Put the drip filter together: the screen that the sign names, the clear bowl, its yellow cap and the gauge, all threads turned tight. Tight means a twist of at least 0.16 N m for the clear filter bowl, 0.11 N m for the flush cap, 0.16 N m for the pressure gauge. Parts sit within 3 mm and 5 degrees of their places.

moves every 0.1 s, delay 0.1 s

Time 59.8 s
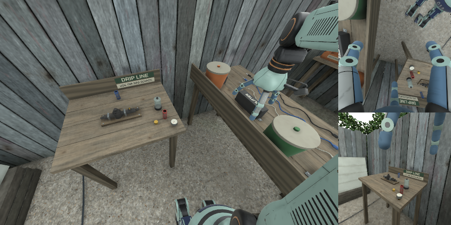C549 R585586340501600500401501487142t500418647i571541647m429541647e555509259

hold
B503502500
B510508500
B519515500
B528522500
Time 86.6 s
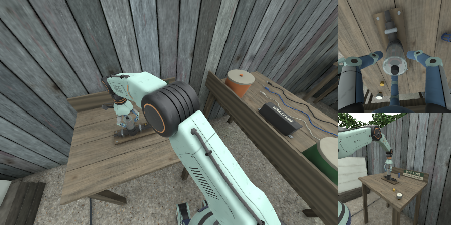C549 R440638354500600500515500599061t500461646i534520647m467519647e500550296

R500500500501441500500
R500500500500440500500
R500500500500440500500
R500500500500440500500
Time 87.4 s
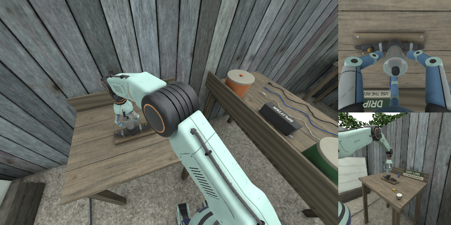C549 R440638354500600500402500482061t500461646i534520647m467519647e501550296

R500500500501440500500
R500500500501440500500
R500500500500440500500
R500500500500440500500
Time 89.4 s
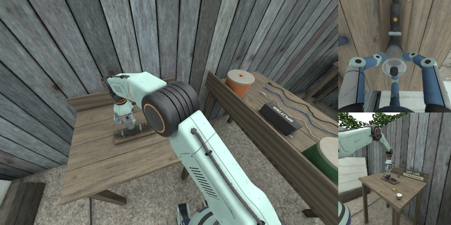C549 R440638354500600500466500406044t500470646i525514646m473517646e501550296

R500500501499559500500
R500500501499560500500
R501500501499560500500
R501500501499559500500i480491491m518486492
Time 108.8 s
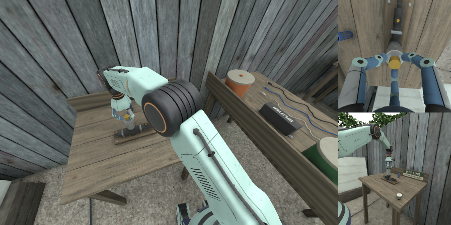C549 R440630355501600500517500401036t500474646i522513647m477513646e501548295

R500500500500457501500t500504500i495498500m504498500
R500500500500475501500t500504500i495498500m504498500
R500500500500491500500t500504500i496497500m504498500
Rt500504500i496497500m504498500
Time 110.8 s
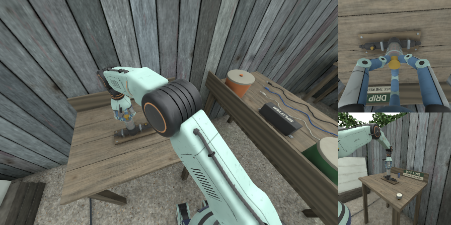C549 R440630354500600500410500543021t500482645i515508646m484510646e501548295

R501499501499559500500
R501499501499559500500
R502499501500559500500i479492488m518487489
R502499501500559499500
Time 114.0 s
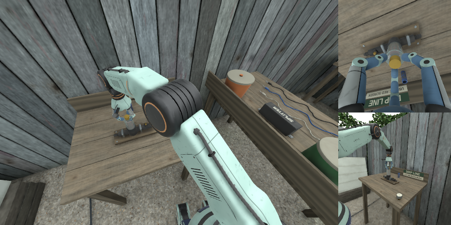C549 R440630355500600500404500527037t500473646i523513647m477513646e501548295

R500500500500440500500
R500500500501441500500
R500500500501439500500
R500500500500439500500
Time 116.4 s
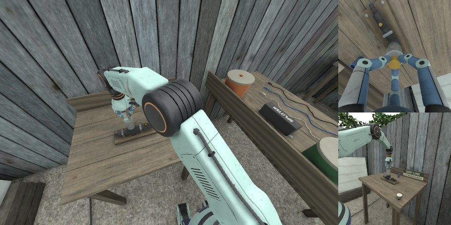C549 R440631354500600500422500437021t500482646i516508646m484511646e501548295

R500500501500560500500m519485488
R500500501500560500500
R500500501499559500500
R500500501499559500500
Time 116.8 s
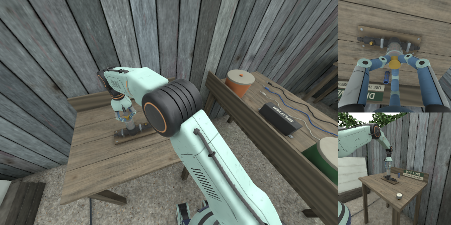C549 R440631354500600500402500521020t500482646i516508646m484511646e501548295

R501500501499560500500t500514493i479492488m518485488
R501500501500560500500
R501500501500559499500
R501500501499559499500i478493488
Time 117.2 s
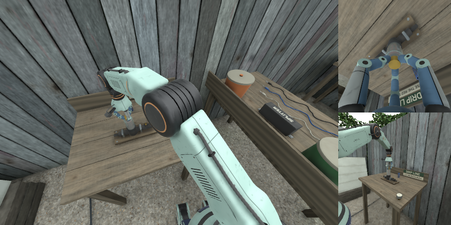C549 R440631354501600500464500593020t500482646i516508646m484510646e501548295

R501500501499559500500
R502500501500560500500
R502500500500559500500
R502500500500559500500
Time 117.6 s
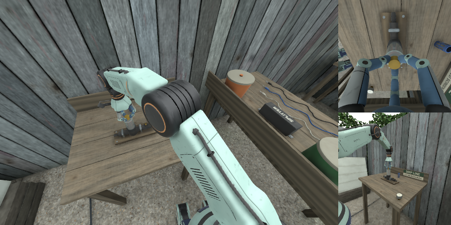C549 R440631354500600500550500587020t500482646i516508646m484510646e501549295

R502500500500559500500
R502500500500560500500
R501500500499559500500
R501500500499559500500i478494489m518485488
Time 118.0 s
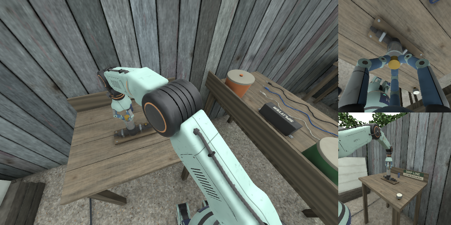C549 R440631355500600500599500515020t500481646i515508646m484510646e501548295

R501500499499557499500
R501500499500548499500
R500499499500535500500t500512495i485495492m515489492
R500499499500514500500t500504499i495498498m506496498
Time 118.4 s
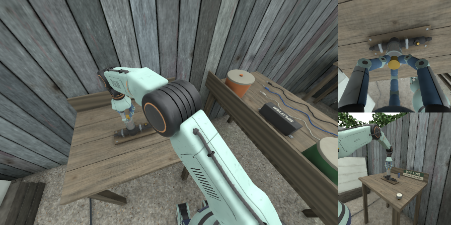C549 R440631355500600500589500455021t500481646i514508646m483509647e501548295

R500500499500493500500t500499500i501500500m500501500
R500500499500470500500t500497500i503501500m498502500
R500500499500453500500t500495499i504502499m496503499
R500500500501447500500t500494500i507505500m495504500
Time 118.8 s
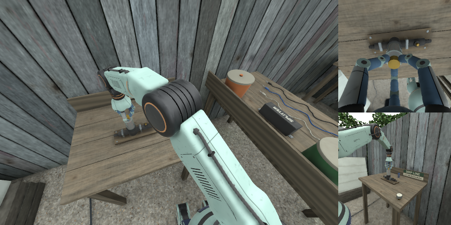C549 R440631354500600500600500503029t500477646i518510646m480511646e501549295

R500500500501446500500t500495500m496503500
R500500500500445500500t500498500
R500500500500445500500i501501500
R500500500500445500500
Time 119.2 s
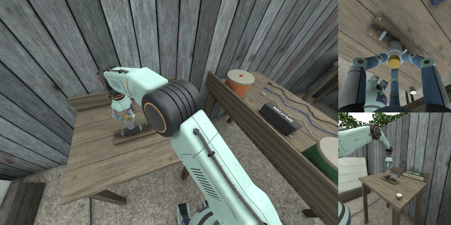C549 R440631355500600500573500568037t500473646i523513646m477513647e501548295

R500500500500445500500
R500500500500445500500
R500500500500445501500
R500500500500446501500
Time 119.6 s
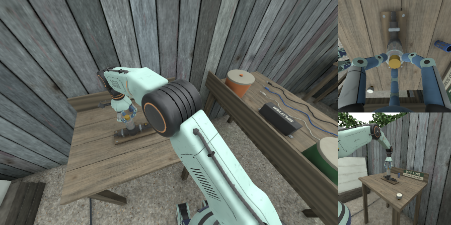C549 R440631354500600500499500600037t500473646i523513646m477513647e501548295

R500500501500446500500t500504500i497498500m504497500
R500500500500451500500
R500500500500459500500i497498500m504497500
R500500500501475500500t500504501i496498501m505498500
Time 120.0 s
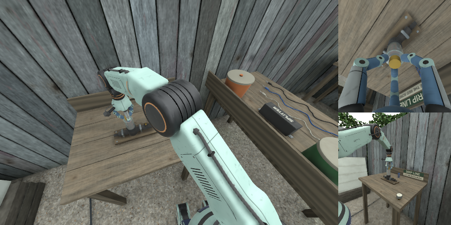C549 R440631355500600500433500574030t500477646i520512646m480511647e501548295

Rt500504501m505498500
R500500500500499500500t500504500i496498500m505498500
Rt500506500i495497500m501500500
R500500500500502500500t500504498i495497497m505497497
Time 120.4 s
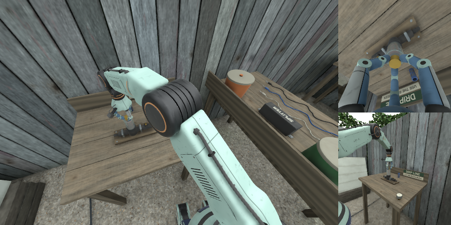C549 R440631355500600500428500569024t500481647i518511648m483510647e501548295

R500500500500513500500t500509495i487492493m512493493
R500500500500528500500t500512494i484490491m516490491
R500500500499542500500i484491492m515491492
R500499500499552500500t500511495i484492492
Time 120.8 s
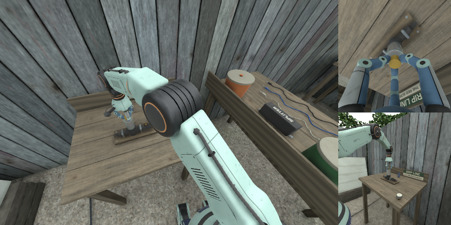C549 R440631355500600500459500591021t500482646i517509647m485509646e501548295

R500499500500557500500t500512494i483492491
R499500500500557500500t500514494i481491490m517491491
R499500500500553500500t500515492i479490488m519490489
R500499501500547500500t500516492i479489488m520489489
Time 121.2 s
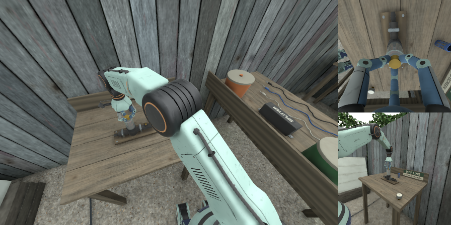C549 R440631354500600500539500592021t500482646i517509646m484508646e501548295

R500499501500538500500
R500499501500528500500m520490489
R500499501500524500500
R500499501500524500500
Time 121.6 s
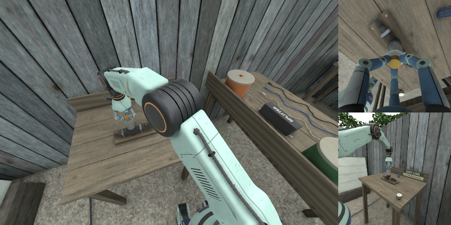C549 R440631354500600500577500564020t500482646i517509646m484508646e501548295

R500499501500524500500
R500499501500524500500
R500499502500524500500
R500499502500524500500
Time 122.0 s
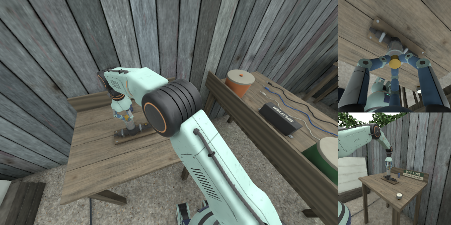C549 R440631354500600500595500533020t500482646i518508646m486510646e501548295

R501499502500524500500i478491488m518488489
R501499502500523500500
R501499502500517500500i476493487m516487489
R501499502500511500500
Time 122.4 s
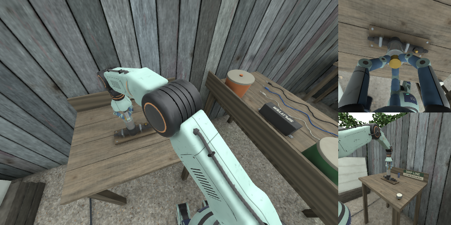C549 R440631354500600500600500502021t500482646i519507647m487510646e501548295

R500500500500499500500
Ri475494487m515485489
R501500501
hold
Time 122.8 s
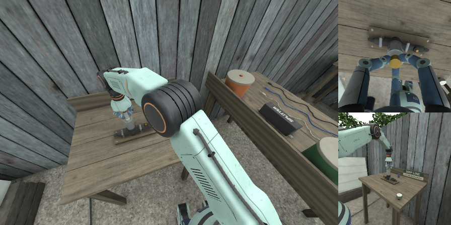C549 R440631354500600500600500503022t500481647i519508647m486510646e501548295

Ri475495487m515485489
Rt500513494i478494490m514488492
Rt500506498i490498497m505494497
Rt500499500i501500500m499500500
Rt500497500i502501500m498501500
Rt500496500i504503500m496502500
Rt500488500i510508500m487506500
Rt500486500i508507500m487506500
Rt500491500i505505500m490504500
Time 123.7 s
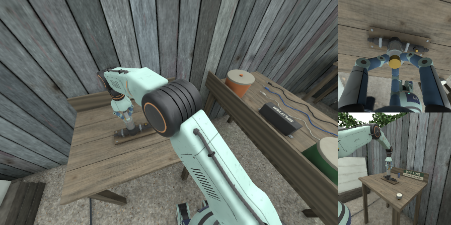C549 R440631354500600500600500503043t500470647i527514647m476515646e501548295

Rt500498500m496501500
hold
R500499500
R500490500500496500500
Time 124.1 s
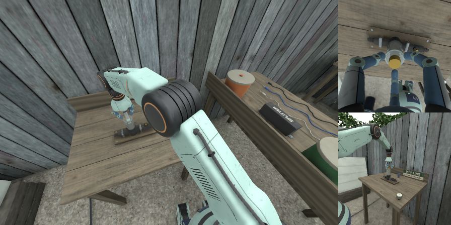C549 R440631354500600500600500503048t500468647i528515647m472516646e501548295

R502480500500491500500
R518477497500483500500
R540481494500474500500t500497500i502502500m497501500
R555491491500467501500t500492500i506505500m493504500
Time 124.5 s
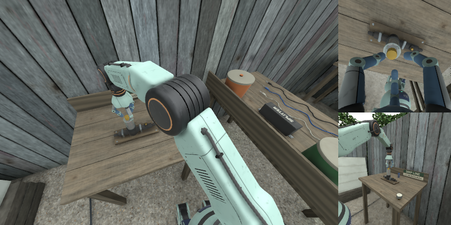C549 R448623353500600500596500527049t500468647i528516647m472516646e508540292

R561501490500463500500
R561508490500461500500
R560511491500461500500
R560513491500461499500
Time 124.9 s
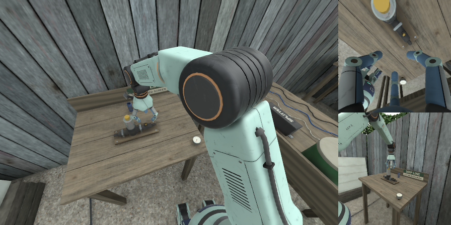C549 R475625350499600500566501575063t500460647i534520647m466520646e524526286

R560514490500461499500
R560516490500460499500
R559517491500461499500
R557519491500461499500
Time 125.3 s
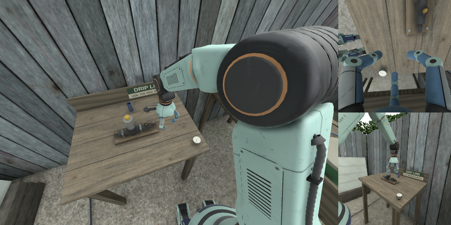C549 R501632346500600500514500599064t500460647i534520647m465520646e535520282

R558520491501460500500
R557522491501461500500
R556524491500462499500
R553527492500463498500
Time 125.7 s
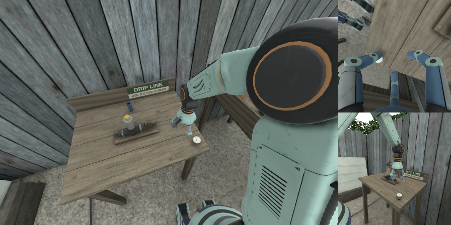C549 R526642343499600500456500590064t500460647i534520647m465520646e543518282

R548529493500466499500
R536528495500474499500
R521523497500483499500
R509514499501491499500
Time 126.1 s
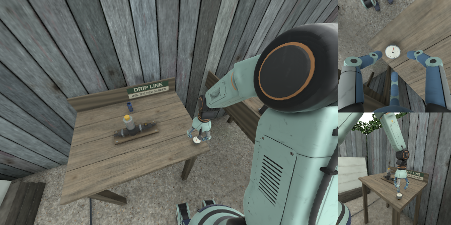C549 R542653341499600499426500567064t500460647i534520647m465520646e547521287

hold
hold
hold
R497507499t500503500i498498500m503498500
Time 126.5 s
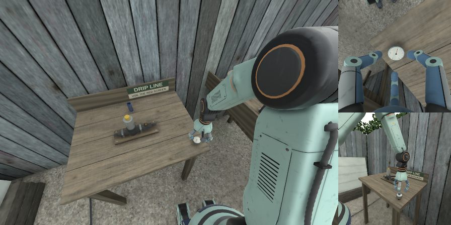C549 R542655341500600500424500565064t500460647i534520647m465520646e548522288

R496515498t500504499i495497498m504498499
R497519498t500502500i498498500m502499500
R498519499t500504499i494497498m505497499
R499517499t500504501i497498501m503498501
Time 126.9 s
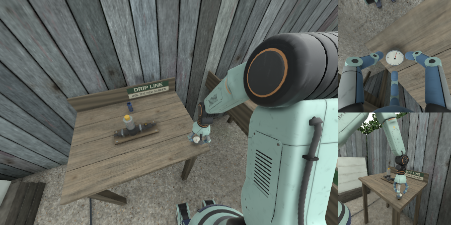C549 R541662340500600500424500565056t500463646i531518646m468518646e546525293

R500513500t500504500i496498500
R500507500t500504501i497498501m503498501
Rt500505500i496498500m504497500
Rt500505500i496498500m505497500
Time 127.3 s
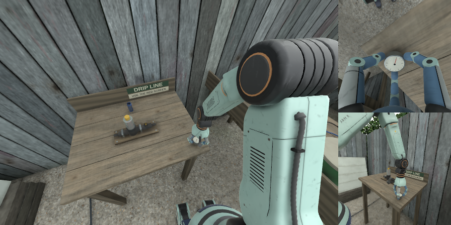C549 R541666340500600500424500565045t500470647i526515647m473515647e546527296

R500500500499500500500t500506500i500499500m505497500
Rt500504499i496497499m505498499
R500500500500500500500t500508497i490494496m510494496
R499499500500499500500t500512495i483490493m515490493
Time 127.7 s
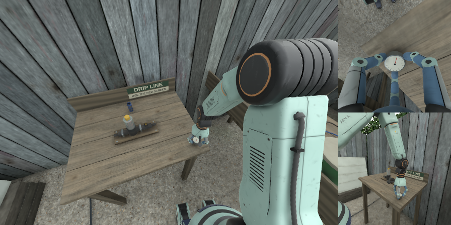C549 R541666340500600500424500565043t500471647i526515647m475516647e546527296

R492493502500495500500
R483485506500488500500
R469479510500478500500
R456476514500469500500
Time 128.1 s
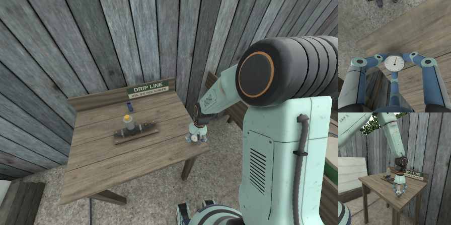C549 R534660342500600500413500550042t500471647i525514646m475515647e543526293

R448476516500465500500
R446478517500463501500
R445479517500462501500
R445480517500463501500
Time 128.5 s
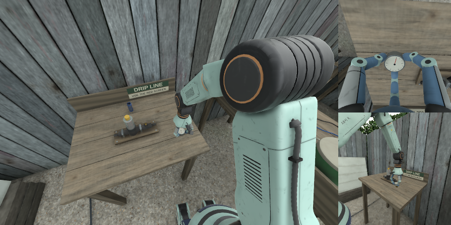C549 R510650349501600500400501497042t500471647i525514646m475515647e535526291

R444482517500463501500
R444483517500463501500
R444484518500462501500
R444485518501463501500
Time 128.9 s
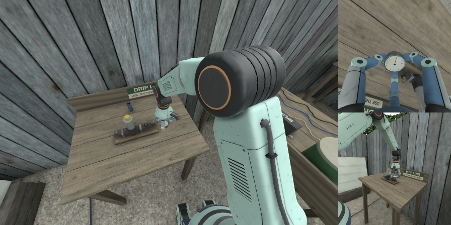C549 R486642356501600499417500444042t500471647i525514646m475515647e524532294

R445487517501464501500
R448491515500466501500
R461498512500475501500
R475503509501484501500
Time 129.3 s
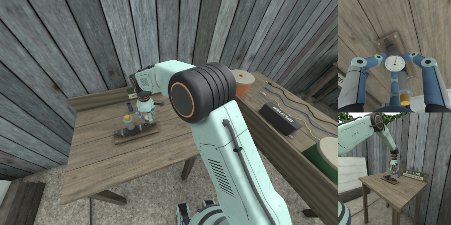C549 R463639362501600499455500411042t500471647i525514646m475515647e513542298

R488502504501492501500
hold
R500500500
hold
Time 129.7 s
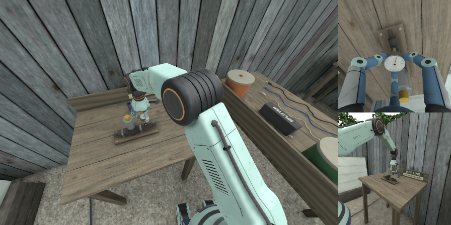C549 R461639362500600500459500409042t500471647i525514646m475515647e511544299

R500502500
R500509501
R500516501
R500518501
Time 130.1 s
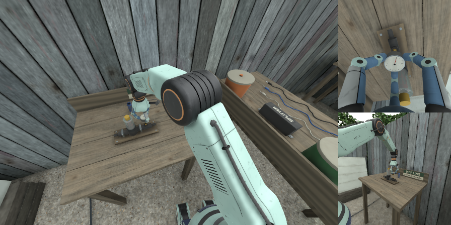C549 R461644363500600500459500409042t500471647i525514646m475515647e511545300

R500515501
R500511500
R500508500
R500507500
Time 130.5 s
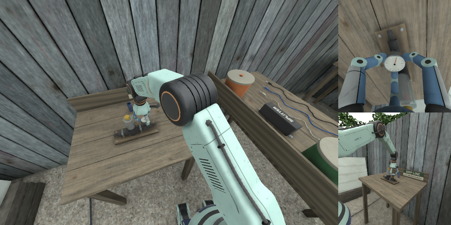C549 R461648363500600500459500409042t500471647i525514646m475515647e510548301

R500506500
R500506500
hold
hold
R500502501500519500500
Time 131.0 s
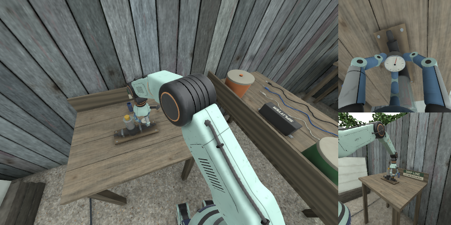C549 R461650363500600500459500409042t500472646i525515646m475515646e509548301

R500502501500539500500
R500502501499551500500
R500502501499556500500
R500502501500558500500i484492494
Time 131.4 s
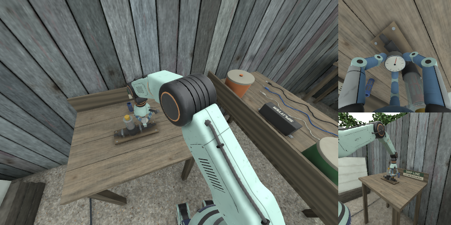C549 R461650363500600500415500447042t500472646i526514646m476515646e509548302

R500502500500558499500t500509497i488494496m510492496
R500502500499555500500t500503499i496498499m503497499
R500502501499545500500t500499500i501500500m499501500
R500501501500516500500t500497500i503502500m498502500
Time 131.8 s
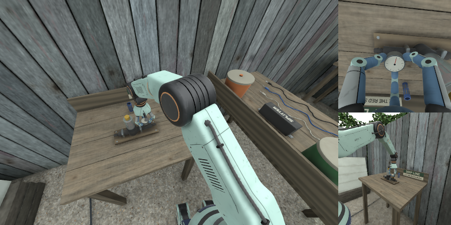C549 R461650363500600500403500525043t500471647i526514646m475515646e509548301

R500501500500486500500t500495500i504503500m496503500
R500500500500463500500t500494500i504503500m495502500
R500500500500449500500t500496500i503502500
R500500500500443500500i501501500
